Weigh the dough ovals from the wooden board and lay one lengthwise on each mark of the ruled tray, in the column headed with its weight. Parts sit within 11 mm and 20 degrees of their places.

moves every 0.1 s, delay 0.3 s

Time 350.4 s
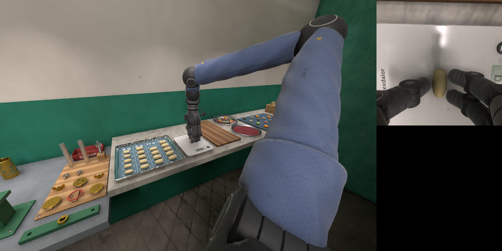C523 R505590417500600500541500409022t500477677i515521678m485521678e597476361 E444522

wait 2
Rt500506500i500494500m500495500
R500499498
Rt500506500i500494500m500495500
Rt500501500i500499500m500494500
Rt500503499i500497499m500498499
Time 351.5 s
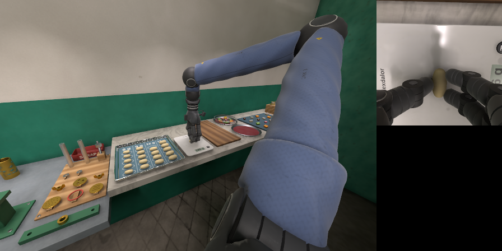C523 R505590417500600500541500409014t500481677i515517679m485517679e597476361 E444522

R470479495
R456485494500499500500
R449491493e462488515
R449495493500499501500
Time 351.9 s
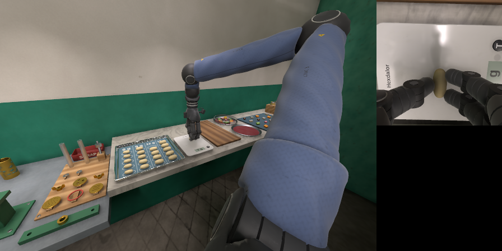C523 R501584416500600500542500409012t500482677i515517679m485518678e592472361 E444522

R449497492500499501500
R449499492500499501500
R448502493500499501500
R449505493500499501500
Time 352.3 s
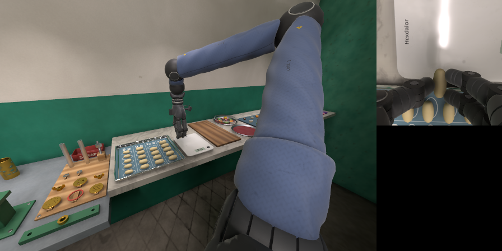C523 R480582414501600500543500410012t500482677i515517679m485517678e574466367 E444522

R450507493500498502500e464513524
R456512493e470519526
R467519496e474516521
R480520496e482512515
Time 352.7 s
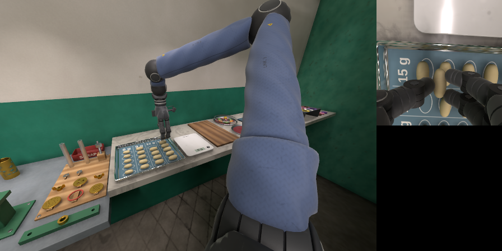C523 R458584411501600500545499411012t500482677i515517679m485517678e555465374 E444522

R492517497
R499510499
R501504499
hold
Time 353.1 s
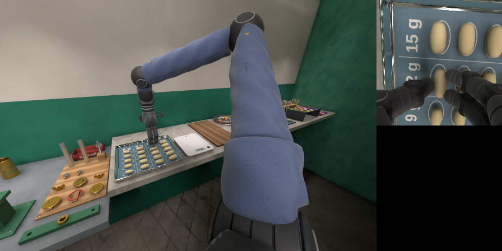C523 R445592410500600500545500411012t500482677i515517679m485517678e547469380 E444522

hold
hold
Rt500502499i500498499m500498499
Rt500499500i500499500m500499500
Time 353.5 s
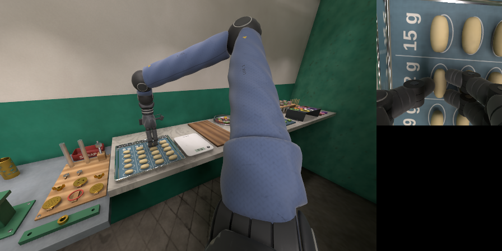C523 R445594410500600500545500411012t500483677i515517679m485517678e547470381 E444522

Rt500498500i500502500m500502500
Rt500498500i500503500m500503500
hold
Rm500501500
hold
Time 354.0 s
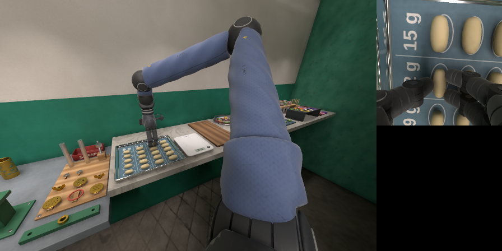C523 R445594410499600500545500411015t500481677i515518679m485518679e547470381 E444522

Ri500499500m500499500
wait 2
R500487499t500492500i500508500m500507500
R500475499t500484500i500516500m500516500
R501459497t500479500i500521500m500521500
R501449496
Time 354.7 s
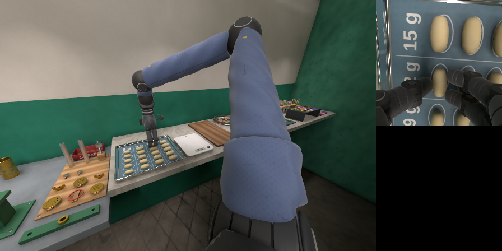C523 R445592410500600500545500411019t500479677i515520679m485520678e548470380 E444522

R500444494i500509499
R500445490500500499500
R501447485
R502452479
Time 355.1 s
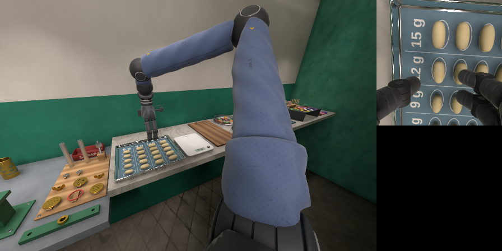C523 R446576409499600500545500411057t500459677i515539679m485539679e550461372 E444522

R503465478
R502479480
R501491488
hold
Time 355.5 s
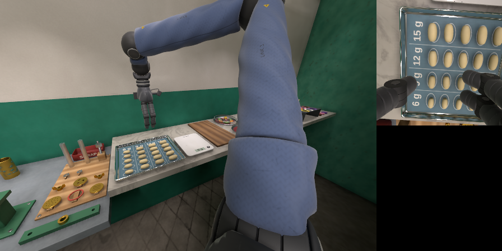C523 R446555403500600500546501411060t500458677i515541678m485541678e552453361 E444522

R500499499
hold
hold
hold
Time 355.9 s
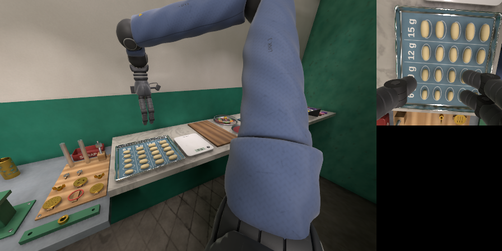C523 R446551399500600500545500411061t500458677i515541678m485541678e552451359 E444522

hold
hold
hold
hold
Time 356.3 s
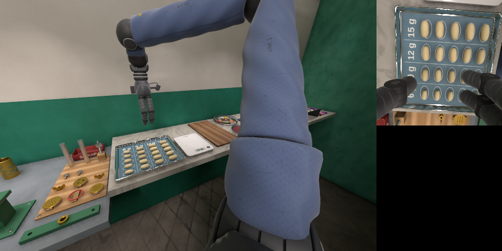C523 R446551399500600500545500411061t500458677i515541678m485541678e552451359 E444522

hold
hold
hold
hold
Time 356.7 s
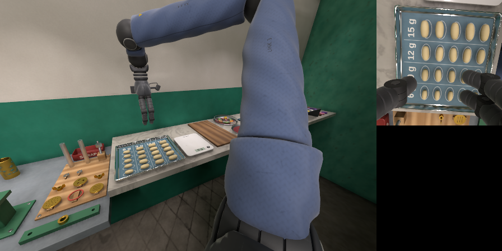C523 R446551399500600500545500411061t500458677i515541678m485541678e552451359 E444522

done
